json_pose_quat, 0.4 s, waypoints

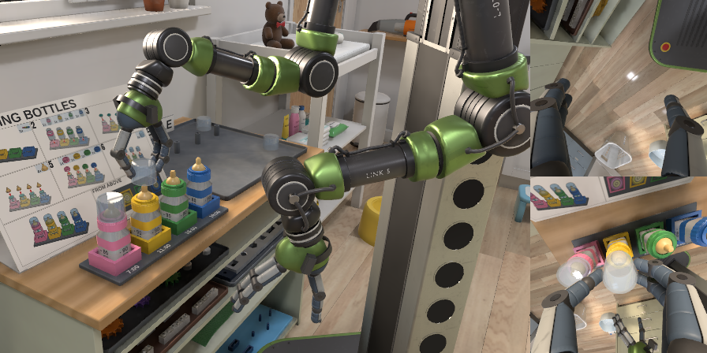R 489 -36 184, 0 0 -100, -77 -63 0, 39, tips 0 -28 144, 12 28 146, -12 28 146. L 258 219 23, 30 0 -95, -95 0 -30, 126, tips 0 75 145, 12 -74 147, -12 -74 147. Base. Camera 429 911 592, -18 -89 -41, -98 17 5
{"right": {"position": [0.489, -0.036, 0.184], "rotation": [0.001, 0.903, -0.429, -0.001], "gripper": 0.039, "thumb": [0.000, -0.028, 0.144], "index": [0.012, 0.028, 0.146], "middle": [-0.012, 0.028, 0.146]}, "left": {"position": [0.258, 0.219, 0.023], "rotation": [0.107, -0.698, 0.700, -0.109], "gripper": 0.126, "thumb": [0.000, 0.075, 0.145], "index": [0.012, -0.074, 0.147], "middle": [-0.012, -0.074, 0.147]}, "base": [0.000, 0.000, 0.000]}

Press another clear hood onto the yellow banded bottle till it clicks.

{"right": {"position": [0.489, -0.037, 0.167], "rotation": [0.000, 0.904, -0.429, -0.001], "gripper": 0.024, "thumb": [0.000, -0.004, 0.137], "index": [0.012, 0.008, 0.140], "middle": [-0.012, 0.007, 0.139]}}
